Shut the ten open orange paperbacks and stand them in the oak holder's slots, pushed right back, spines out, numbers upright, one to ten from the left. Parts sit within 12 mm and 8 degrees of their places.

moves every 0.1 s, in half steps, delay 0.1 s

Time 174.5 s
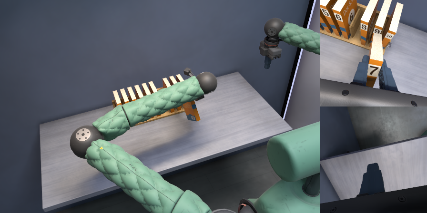C541 R616724570500600500532500405000e718694500 L512721521471570565591499541020e418693425

L426498468562508524500e443540402
L441498473551502518500e460532425
L458496479538500513500e477532452
L479498488521500507500
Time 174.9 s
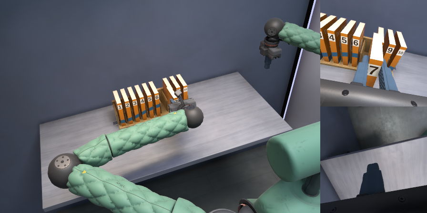C541 R616724570500600500532500405000e718694500 L497721515470529591595500532020e404701403

L493496495
L499496497
hold
hold
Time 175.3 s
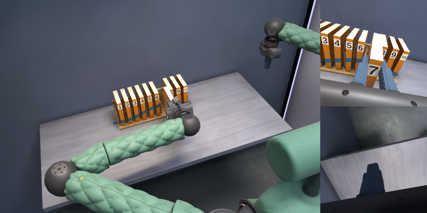C541 R616724570500600500532500405000e718694500 L494721513469520593595500532020e402704399

L495498507
L492502518
L484508539501498498500
L478514562
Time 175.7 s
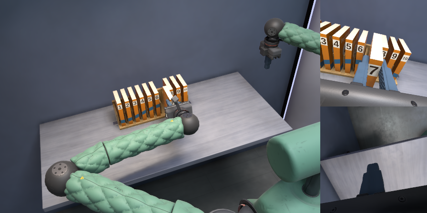C541 R616724570500600500532500405000e718694500 L493722516469520593595500532020e403705400

L472516579e512512532
L471518583e512512532
L472520575e511516529
L478524562e513514530
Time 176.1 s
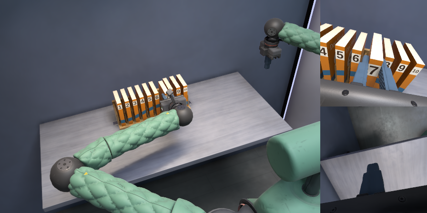C541 R616724570500600500532500405000e718694500 L487727533468521592595500533020e405706405

L485518543e510516525
L490512524500500500500e509512518
L494506511e503508510
L496506505
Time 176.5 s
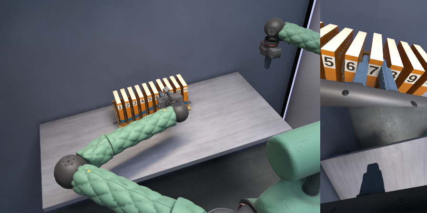C541 R616724570500600500532500405000e718694500 L484731542468521592595500533020e406708409

hold
L497500501500500500510
L500498500502500501504
hold
